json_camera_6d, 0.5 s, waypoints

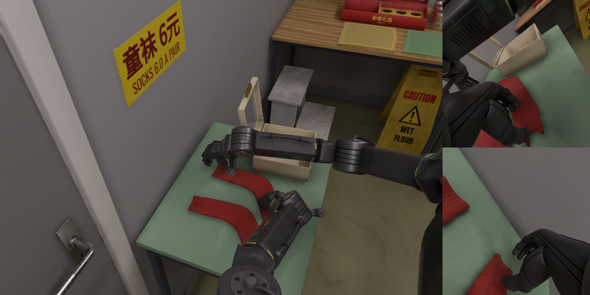R -15 57 1088, 11 50 86, -92 -28 28, 36, tips 13 15 104, 18 64 105, 3 64 105, -10 64 102, -23 66 92. L 151 187 943, 1 68 73, 20 72 -67, 36, tips 13 -15 104, 18 -64 105, 3 -64 105, -10 -65 102, -23 -66 92. Base. Camera 819, -3 -73 -68
{"right": {"position": [-0.015, 0.057, 1.088], "rotation": [-0.384, 0.816, -0.432, -0.917, -0.280, 0.285], "gripper": 0.036, "thumb": [0.013, 0.015, 0.104], "index": [0.018, 0.064, 0.105], "middle": [0.003, 0.064, 0.105], "ring": [-0.010, 0.064, 0.102], "little": [-0.023, 0.066, 0.092]}, "left": {"position": [0.151, 0.187, 0.943], "rotation": [0.981, -0.151, 0.126, 0.196, 0.717, -0.669], "gripper": 0.036, "thumb": [0.013, -0.015, 0.104], "index": [0.018, -0.064, 0.105], "middle": [0.003, -0.064, 0.105], "ring": [-0.010, -0.065, 0.102], "little": [-0.023, -0.066, 0.092]}, "base": [0.000, 0.000, 0.000]}

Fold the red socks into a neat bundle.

{"right": {"position": [-0.013, 0.074, 1.104], "rotation": [-0.384, 0.817, -0.431, -0.917, -0.280, 0.285], "gripper": 0.036, "thumb": [0.013, 0.015, 0.104], "index": [0.018, 0.064, 0.105], "middle": [0.003, 0.064, 0.105], "ring": [-0.010, 0.064, 0.102], "little": [-0.023, 0.065, 0.092]}, "left": {"position": [0.153, 0.203, 0.959], "rotation": [0.981, -0.150, 0.127, 0.196, 0.718, -0.667], "gripper": 0.036, "thumb": [0.013, -0.015, 0.104], "index": [0.018, -0.064, 0.105], "middle": [0.003, -0.063, 0.105], "ring": [-0.010, -0.065, 0.102], "little": [-0.023, -0.066, 0.092]}, "base": [0.000, 0.000, 0.000]}
